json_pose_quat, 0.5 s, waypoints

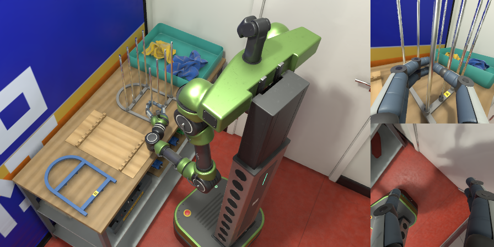R 205 -594 785, 8 -24 -97, -46 -87 18, 126, tips 0 -75 146, 12 74 147, -12 74 147. L 502 74 972, 92 -40 2, -40 -92 0, 3, tips 0 9 143, 12 -11 146, -12 -11 146. Base. Camera -480 871 2496, 41 -44 -80, -70 -71 3
{"right": {"position": [0.205, -0.594, 0.785], "rotation": [0.108, 0.964, -0.232, 0.067], "gripper": 0.126, "thumb": [0.000, -0.075, 0.146], "index": [0.012, 0.074, 0.147], "middle": [-0.012, 0.074, 0.147]}, "left": {"position": [0.502, 0.074, 0.972], "rotation": [0.148, 0.685, -0.143, 0.699], "gripper": 0.003, "thumb": [0.000, 0.009, 0.143], "index": [0.012, -0.011, 0.146], "middle": [-0.012, -0.011, 0.146]}, "base": [0.000, 0.000, 0.000]}

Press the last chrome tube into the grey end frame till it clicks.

{"left": {"position": [0.502, 0.075, 0.976], "rotation": [0.148, 0.686, -0.142, 0.698], "gripper": 0.000, "thumb": [0.000, -0.021, 0.124], "index": [0.012, 0.016, 0.132], "middle": [-0.012, 0.014, 0.132]}, "base": [0.000, 0.001, 0.000]}
